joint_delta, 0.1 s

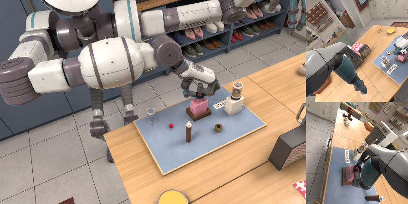R joints 139 -4 -88 95 -91 54 -157, 525 419 988, 1 2 -100, 16 99 2, 16, tips 24 32 134, 26 82 135, 9 56 79. L joints -32 84 121 96 93 -106 1, 456 700 1233, 0 0 -100, -100 0 0, 119, tips 21 14 152, 30 -130 154, 6 -130 154. Torso joints 287. Camera 1145 214 1606, -71 3 -70, 13 99 -8

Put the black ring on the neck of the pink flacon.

R498500498501497499501485t501503499i501495498m500500500
